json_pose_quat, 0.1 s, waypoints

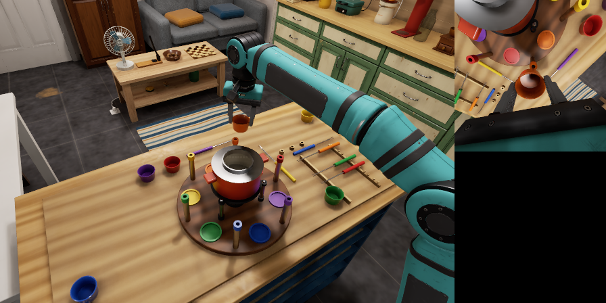R 771 38 207, 0 0 -100, 71 71 0, 55. Camera 223 486 726, 59 -43 -68, -57 -82 3
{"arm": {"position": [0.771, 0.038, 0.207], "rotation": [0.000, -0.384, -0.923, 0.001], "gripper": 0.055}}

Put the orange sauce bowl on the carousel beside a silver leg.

{"arm": {"position": [0.773, 0.074, 0.202], "rotation": [-0.002, -0.384, -0.923, -0.002], "gripper": 0.045}}
